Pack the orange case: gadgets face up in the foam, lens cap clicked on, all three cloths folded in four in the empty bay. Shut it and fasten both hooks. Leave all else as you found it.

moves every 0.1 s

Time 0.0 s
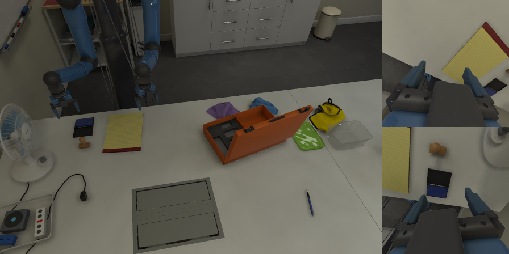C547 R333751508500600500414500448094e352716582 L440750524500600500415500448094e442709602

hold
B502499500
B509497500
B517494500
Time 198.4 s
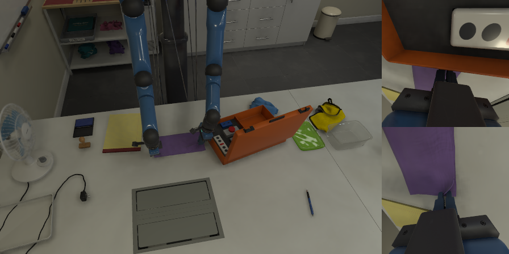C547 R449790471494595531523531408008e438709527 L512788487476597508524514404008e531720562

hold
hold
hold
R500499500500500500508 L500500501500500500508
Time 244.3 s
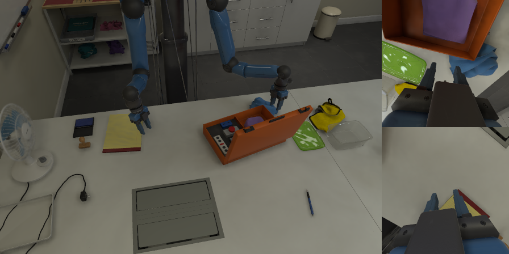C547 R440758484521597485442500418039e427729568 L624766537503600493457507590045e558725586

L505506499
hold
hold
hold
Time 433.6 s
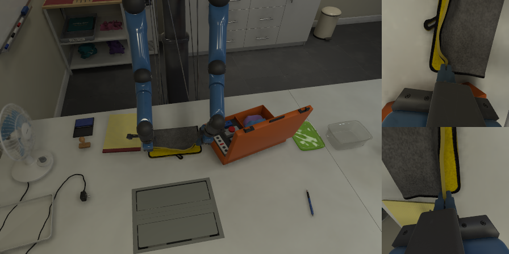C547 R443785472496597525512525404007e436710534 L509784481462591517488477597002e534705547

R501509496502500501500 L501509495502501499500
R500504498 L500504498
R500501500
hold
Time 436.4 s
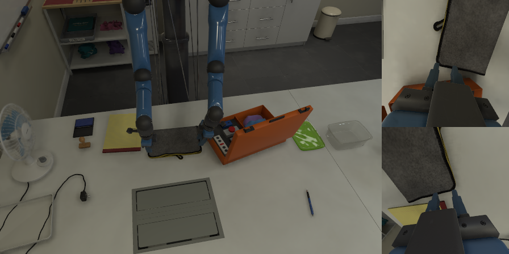C547 R444778470499599515494515401033e435713540 L511774478471596505481490598031e533711555

R500497505498516501500 L505492504497496497500
R500497505498516501503 L505491504497496497503
R499497505498516501500 L504490504497496498500
R499497504499516501504 L505491505497496498500
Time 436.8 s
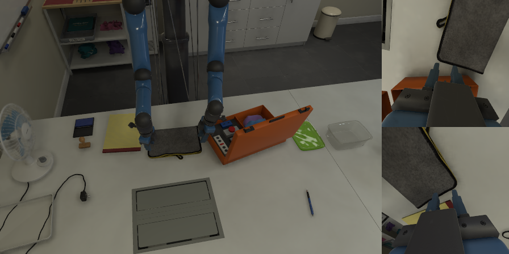C547 R444776472501599512470512406033e434715544 L513770480475597498475495597031e533715561

R500497505499516501500 L505491504497496498500
R500497504498516501500 L505492504497496498500
R500497505498516501500 L505491504497495497500
R500497505499516501500 L505491505497495497500
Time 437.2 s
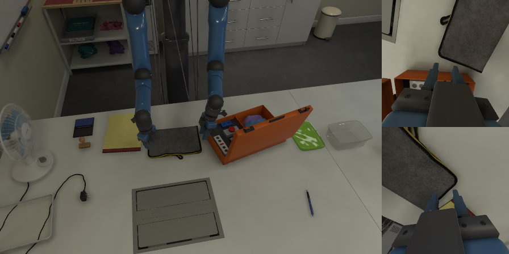C547 R444775474502600510447509416037e434717548 L516766482479597492468501595034e533717566

R500497505499516501500 L504490505497496498500
R500497505498516501503 L504491505497496498503
R500497505498516501500 L505491504497496497500
R500497504498516501500 L505491504497496497500
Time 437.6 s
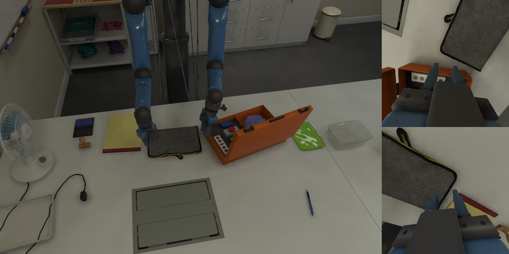C547 R444774476502600507429507429037e433719552 L518763484482597486463506593034e533719571

R500497505499516501500 L505491504497496498500
R499497505499516501505 L505491504497496498504
R499497504498516501500 L505491504497496498500
R500497505498516501500 L505490504497496497500
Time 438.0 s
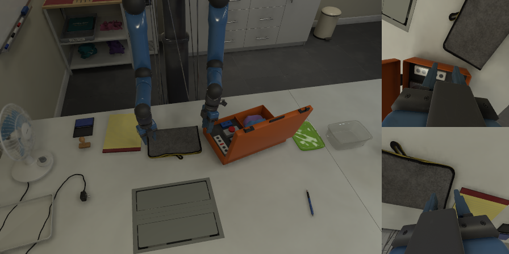C547 R444773478502600504412504452042e433720555 L520758485487597480457513589038e533720574

R500496505498516501500 L505491505497496497500
R499497504499516501500 L505491505497496498500
R499497505499516501500 L505490504497496498500
R500497504499514501500 L504492503498496498500
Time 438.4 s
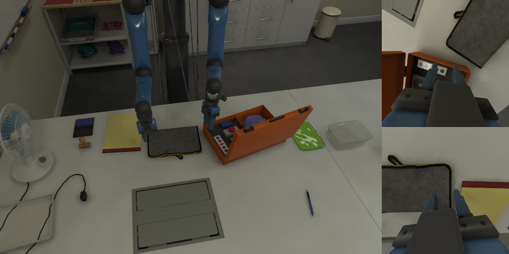C547 R444771480501600501403501475042e433721559 L522754487493596475452519586038e533722578

R500498503499511501500 L504494503499497498500
R500499502499507501500 L502496502499498499500
hold
hold
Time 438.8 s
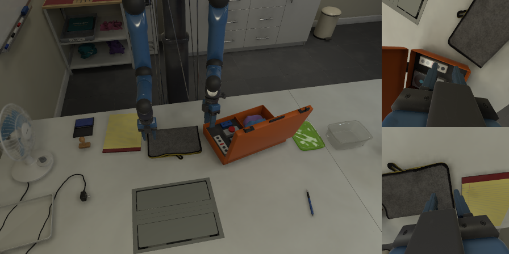C547 R444771481500600499401500486042e433722560 L523752488495596473449521584038e533722579

hold
R500504502500500498508
R500510505501501496514
R500516508501501495500
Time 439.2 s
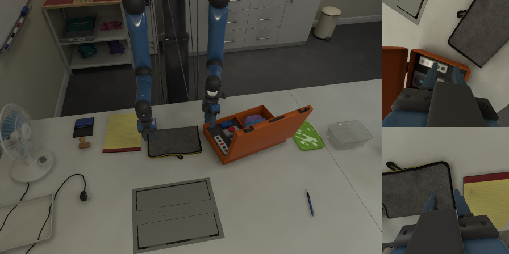C547 R444773482503600500401503487043e432722561 L523752488495596473449521584038e533722579

R500520509500501493519
R500522510500501492500
R500521510501501493500
R500520507501501495500
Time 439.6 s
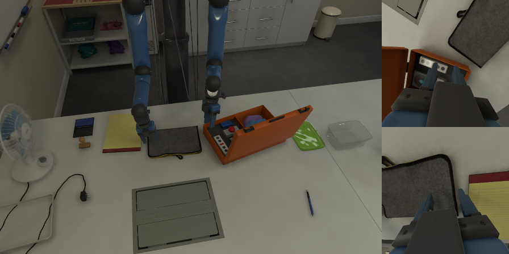C547 R444782486513599501402514489062e431723565 L523752488495596473449521584038e533722579

R501519505501501496500
R501517503
R500515501
R500511500499500500500
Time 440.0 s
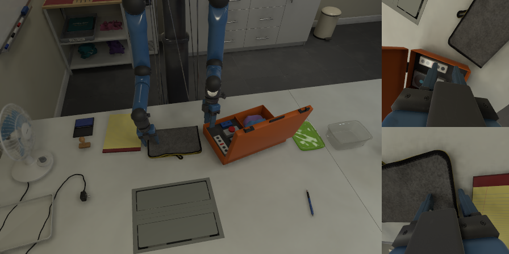C547 R444791488517599502402517490062e430723566 L523752488495596473449521584038e533722579

R500507500
R500505500
hold
hold
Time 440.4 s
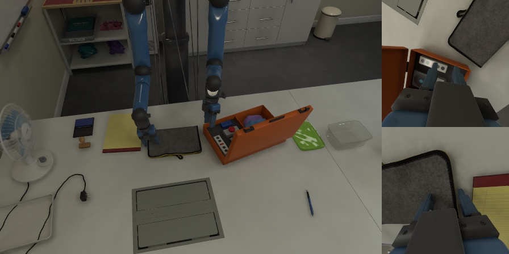C547 R444791488516599501402516490062e430723566 L523752489495596473449521584038e533722579

R500505500500500499493 L500500499
hold
hold
hold
hold
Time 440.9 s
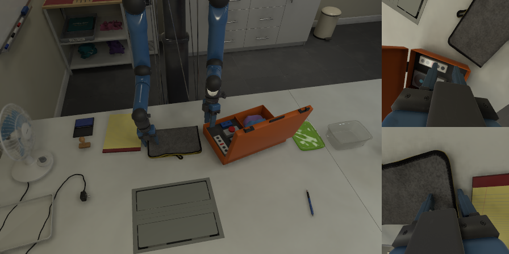C547 R443791488515599501402515490055e430723566 L523752489495596473449521584038e533722579

hold
R502504501500500498493
hold
R503504501500500498490
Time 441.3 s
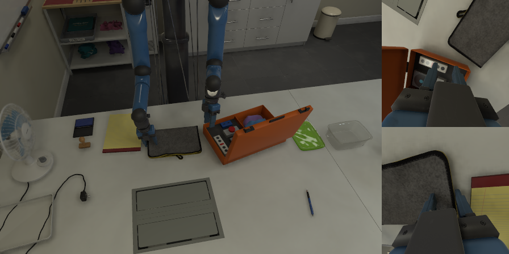C547 R443792488516599501402516490049e430723566 L523752489495596473449521584038e533722579

R503504501500500498490
hold
hold
R503503500500500498494
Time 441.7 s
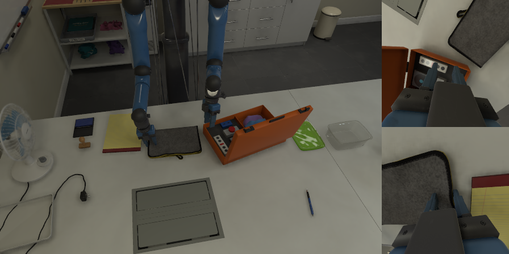C547 R443792488516599501402516490034e430723566 L523752489495596473449521584038e533722579

hold
R502503500500500499492
hold
R501502500500500499493
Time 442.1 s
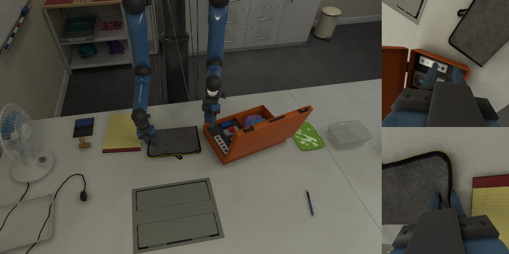C547 R444792488516599501402516490026e430723566 L523752489495596473449521584038e533722579

hold
hold
hold
R500502500500500500493
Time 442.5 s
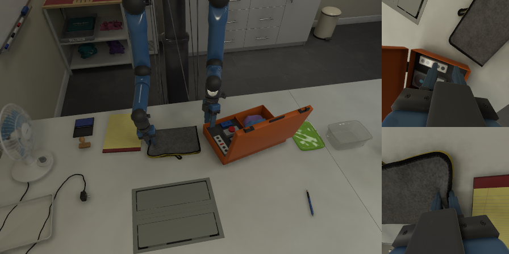C547 R444792488518598501402518490015e430723566 L524752489495596473449521584038e533722579

hold
R499503501500500501493
hold
R499503501501500501495
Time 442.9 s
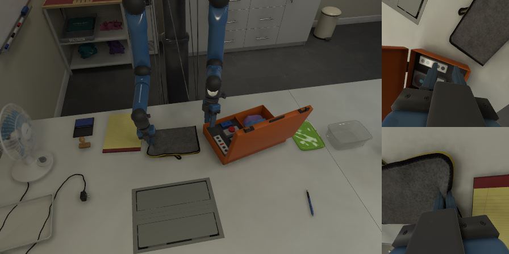C547 R444792488518598501402518490008e430723566 L524752488495596473449521584038e533722579

R499503501501500500495
hold
hold
R500503501500500501500
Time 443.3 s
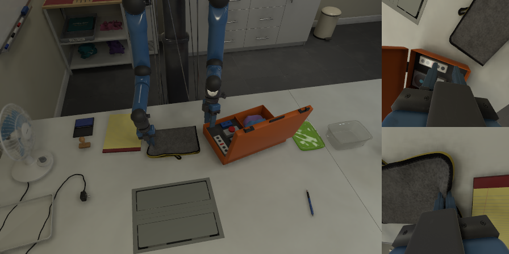C547 R444792487518598501402518490008e430723566 L523752489495596473449521584038e533722579

hold
hold
R499502501 L504500501500498500500
R500499501 L508500504500495500500
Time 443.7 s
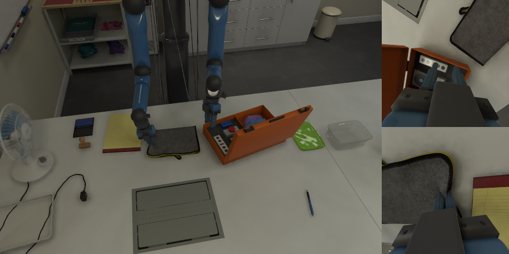C547 R444792487518598501402518490008e430723566 L524752489495596473448521583038e534722580

R500496501 L513500508499491501500
R500493501 L517500510499489502500
R501491501 L519499510499488502500
R501490501 L519500511500488501500
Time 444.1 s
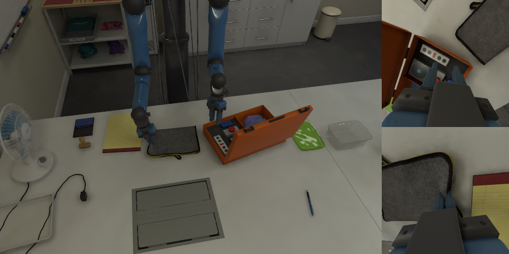C547 R444788488517598501402517490008e430723567 L532752493498596471434520572038e535723584

R501490500500500501500 L518500509500487502500
R501491500 L518500507499486502500
R502491500500500502500 L518500506499485502500
R502492501500500502500 L518501505500485503500
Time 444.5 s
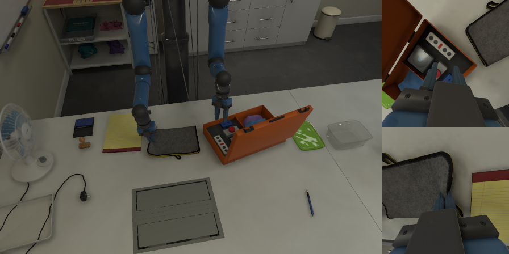C547 R445784488515599501402515490008e431723567 L540752496501595470419518555038e536724588

R502492501500500502500 L518501505499485503500
R502492501500500502500 L518501505499485502500
R502491500500500503500 L518500505499484502500
R502492500 L517500505499485503500
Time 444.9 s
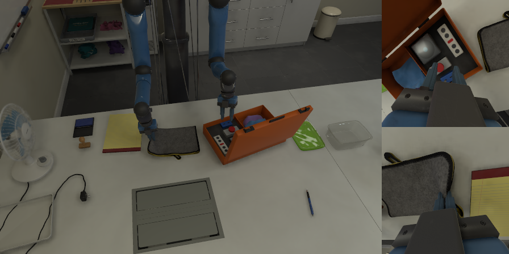C547 R446781488512599501401512490008e431723567 L548752499504595469407515534038e537724591

R502494500500500502500 L514501504500488502500
R501495500 L509501503500491501500
L505500502
hold
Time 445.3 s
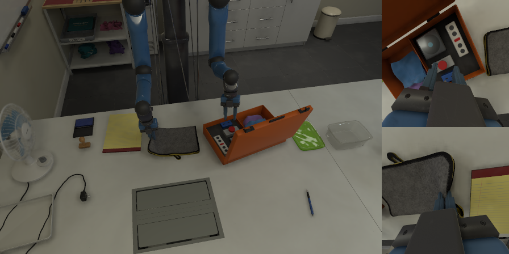C547 R446779488510599501401510490008e431723567 L552753500506595470404513524038e537724592

L500500500500500500500
hold
R501499500
R503497501499500501500
R506495501499500502500
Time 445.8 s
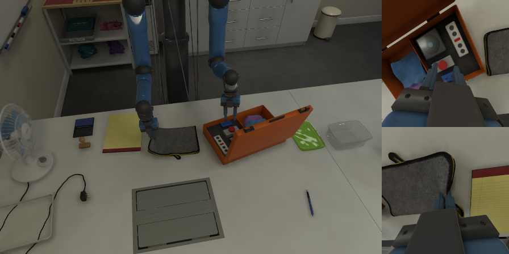C547 R447778488510600500401510490008e432723567 L552753500506595470404513524038e537724592

R510493501500500503500
R514490501500500504500
R515490502500500505500
R516492502500500505500
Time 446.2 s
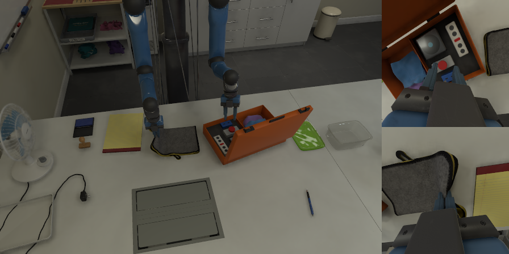C547 R453775489503600500401503490007e433723567 L552753500506595470404513524038e537724592

R516493501499500505500
R516494501499500505500
R516495502500500505500
R517495502500500506500
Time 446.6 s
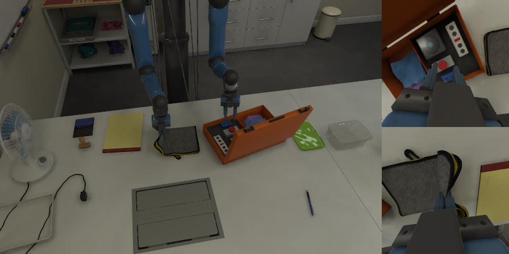C547 R460772489496600499401496490007e436723565 L552753500506595470404513524038e537724592

R517496502499500506500
R517496502499500505500 L501500500500499501500
R517497502500500505500 L502500501500497501500
R517499502500500505500 L503499501500496501500
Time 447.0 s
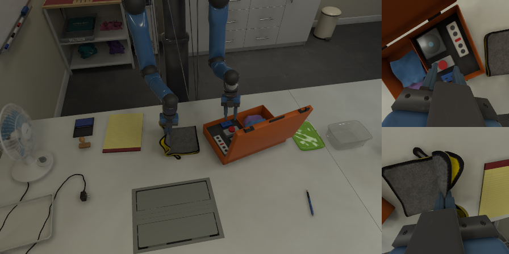C547 R468771490487599498401487490007e440722563 L552753500506595470403512521038e538724592

R517500501499500506500 L504500502500495502500
R517500502499500506500 L504500501499495502500
R517499502500500505500 L504500501499495501500
R517499502500500505500 L503500502500495501500
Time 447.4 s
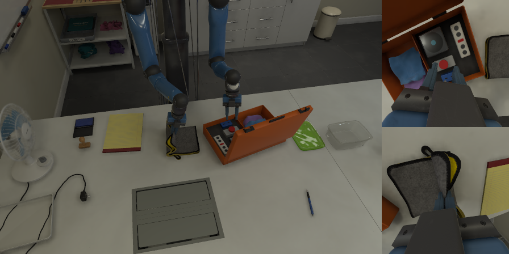C547 R475771491480598498403479490007e445720560 L554753500506595469402510514038e538725592

R517500502499500505500 L503500502500495502500
R517501501499500505500 L504500501500495502500
R517503502500500505500 L505500501500495502500
R517505502499500504500 L505500502499494502500
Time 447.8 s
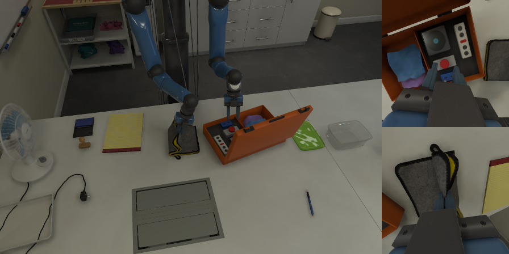C547 R483772492472596497405472490007e451718557 L556753501505595470400508507038e538725592

R516506502499500504500 L505500502499494502500
R515507501500500504500 L504499502500494501500
R515507501500500504500 L504499502500495501500
R516508502499500503500 L505500501500495502500
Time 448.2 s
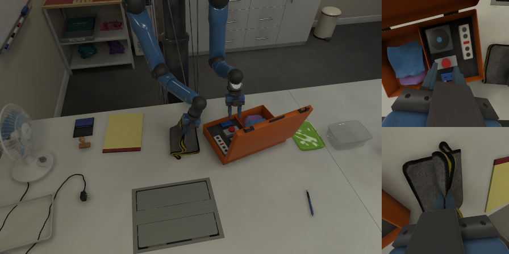C547 R491775493466594496407465490007e457715554 L558753502505595470400505497038e538725593

R516509502499500503500 L506501501500494502500
R514510502 L505500502499494502500
R512512501500500500500 L505500502499494502500
R510514501500500498500 L505499501500494502500
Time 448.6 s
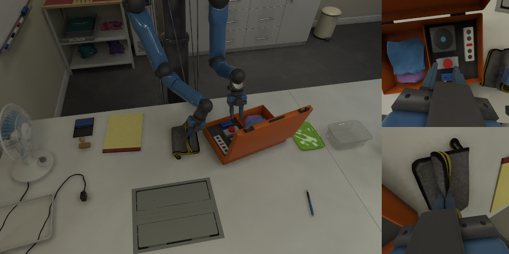C547 R497781493464593496407464490007e462712552 L561753502505595470401501487038e538725593

R507512500 L504499501500495501500
R504509500500500499500 L502500501500497501500
R503504500 L501500500500498501500
hold
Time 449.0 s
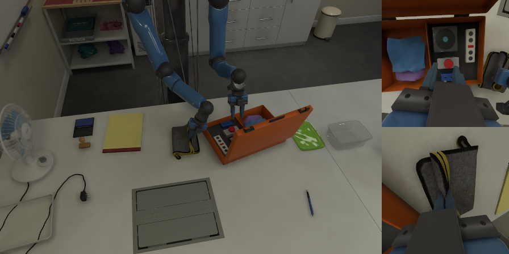C547 R499784493466594496407465490007e464711551 L562753502505595470402500483038e539725593

R500499501
hold
hold
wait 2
L499500501
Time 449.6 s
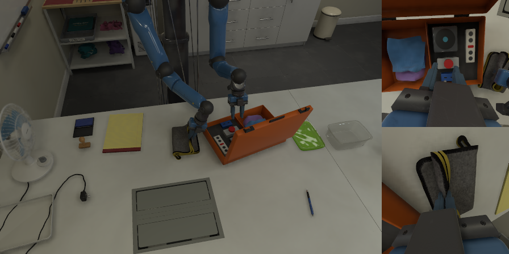C547 R499784493466594496407465490007e463711551 L562753502505595470402500483038e539725593

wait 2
L500499500
hold
R500500500500501500504
R500500500500500499500
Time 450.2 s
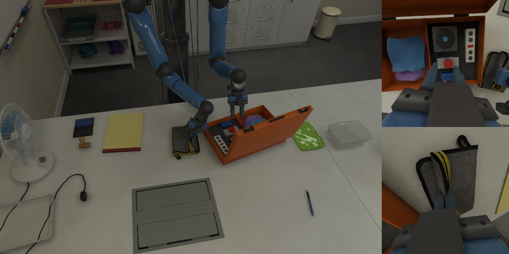C547 R499784493466594496407466490007e463711551 L561753503505595470402500483038e539725593

R500499500500500499515
R500499500500500499500
R501499500500500499523
R501499500500500499500
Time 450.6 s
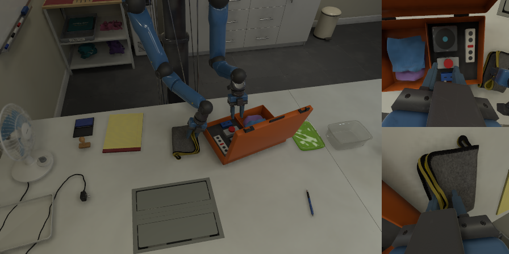C547 R499784493468595496406468490033e463712551 L561753503505595470402500483038e539725593

R501498500500500498500
R502498501501500497500
R505496501501500496500
R508494501500500495500
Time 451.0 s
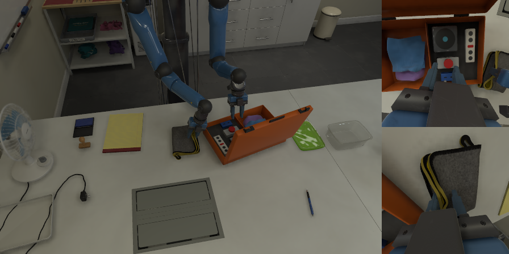C547 R501782493473596497404473490033e462713552 L561753503505595470402500483038e539725593

R509493501500500494500
R508491502501500494500
R506487501501500494500
R504484501501500495500
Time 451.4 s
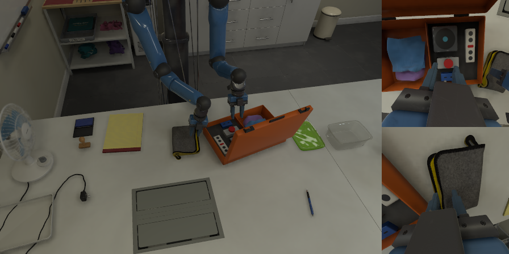C547 R504777494482598498402482490033e460714553 L561753503505595470402500483038e539725593

R502482501501500495500
R502481500500500495500
R502483500500500496500
R502487501501500497500
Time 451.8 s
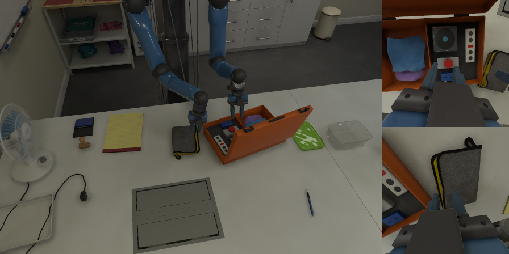C547 R505770494488599498401488489033e458715554 L561753503505595470402500483038e539725593

R501492501
hold
hold
hold
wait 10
